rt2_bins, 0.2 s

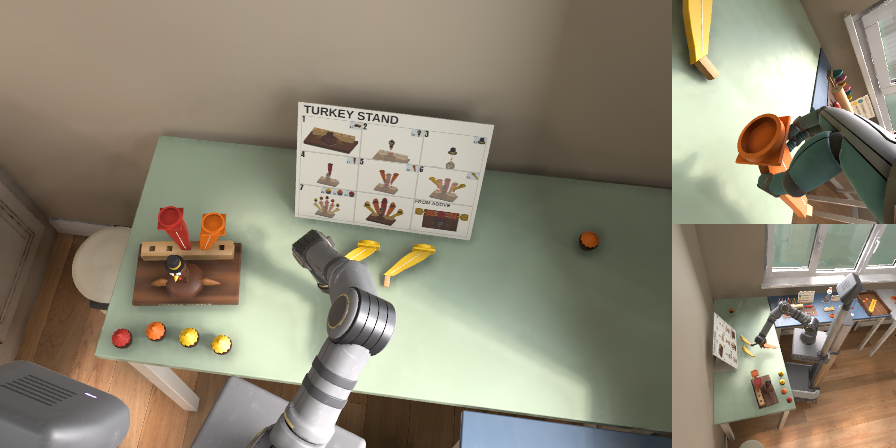R 415 44 67, -25 3 -97, 5 -100 -4, 38, tips 13 13 104, 18 64 105, 4 64 105. Base. Camera -3 -155 1474, 38 21 -90, 43 -90 -2

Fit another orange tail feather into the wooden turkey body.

0 127 128 142 128 128 128 181 128 128 128 128 128 128 128 128 128 128 128 128
